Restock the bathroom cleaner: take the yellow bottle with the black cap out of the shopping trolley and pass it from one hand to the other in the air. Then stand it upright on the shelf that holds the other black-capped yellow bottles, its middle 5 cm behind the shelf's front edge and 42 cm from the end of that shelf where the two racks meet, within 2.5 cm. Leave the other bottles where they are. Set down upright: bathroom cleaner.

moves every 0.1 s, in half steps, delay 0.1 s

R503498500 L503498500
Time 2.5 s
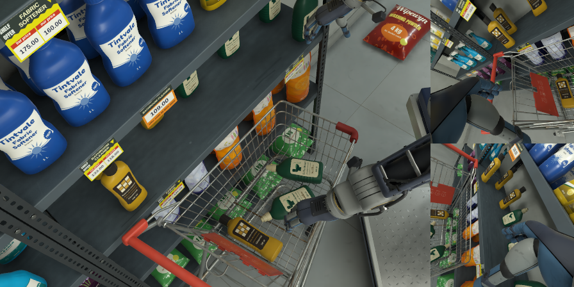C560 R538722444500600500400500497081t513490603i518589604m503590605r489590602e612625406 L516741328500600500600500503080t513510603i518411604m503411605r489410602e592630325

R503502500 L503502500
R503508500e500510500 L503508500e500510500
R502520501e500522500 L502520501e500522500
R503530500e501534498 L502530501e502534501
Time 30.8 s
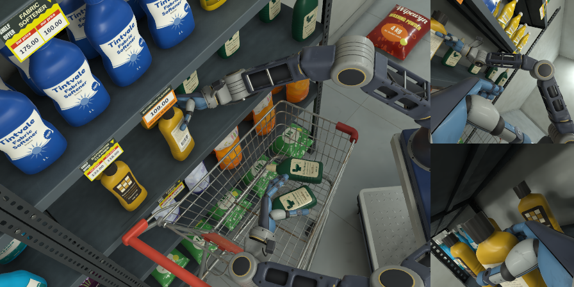C560 R429746404448506415415499552069t513498605i517581606m503580606r489580602e550715416 L509751347590502544544511411080t512511603i518414605m503410605r489410602e554736283

R524494537
R533496552
R546494562
R558490566
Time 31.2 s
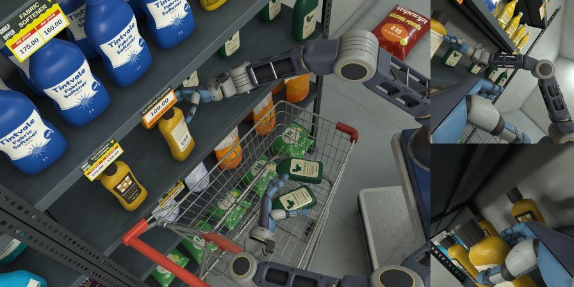C560 R434746411448506415415499552068t513499605i517579606m503579606r490580602e552713419 L509751347590502544544511411080t512511603i518414605m503410605r489410602e554736283

R564486551
R570482525
R567480499
R559480490
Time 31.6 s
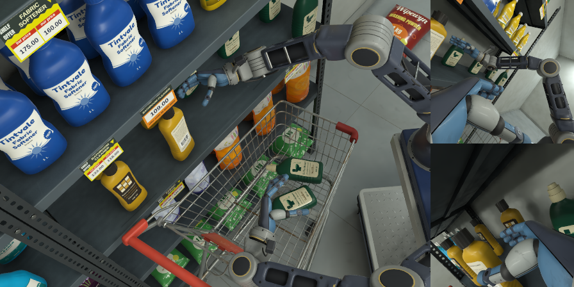C560 R447744421447506415415499553068t513499605i517579606m503579606r490580602e561706423 L509751347590502544544511411080t512511603i518414605m503410605r489410602e554736283

R547484489
R536488490
R523492493
R512494497
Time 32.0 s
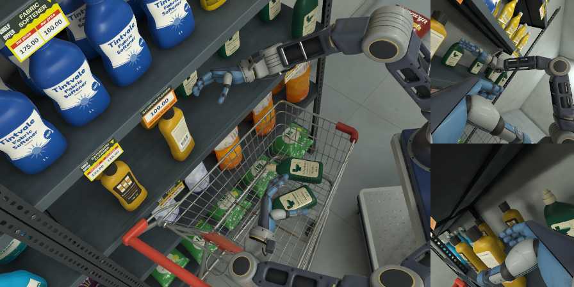C560 R457741419447506415415499553068t513499605i517579606m503579606r490580602e568699421 L509751347590502544544511411080t512511603i518414605m503410605r489410602e554736283

hold
hold
hold
hold
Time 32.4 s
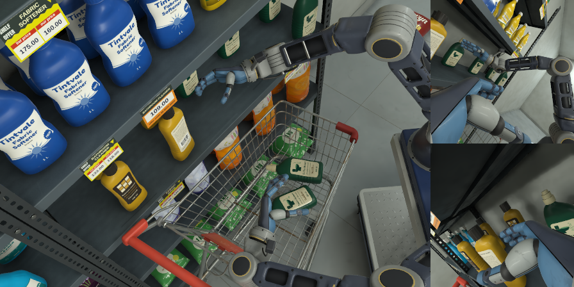C560 R458740419448506415415499552068t513499605i517579606m503579606r490580602e569698420 L509751347590502544544511411080t512511603i518414605m503410605r489410602e554736283

hold
hold
hold
hold
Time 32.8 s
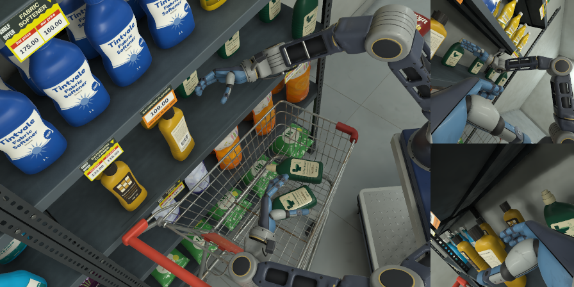C560 R458740419448506415415499552068t513499605i517579606m503579606r490580602e569698420 L509751347590502544544511411080t512511603i518414605m503410605r489410602e554736283

hold
hold
hold
hold
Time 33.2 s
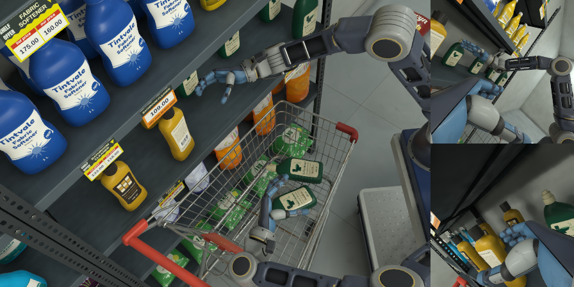C560 R458740419448506415415499552068t513499605i517579606m503579606r490580602e569698420 L509751347590502544544511411080t512511603i518414605m503410605r489410602e554736283

done
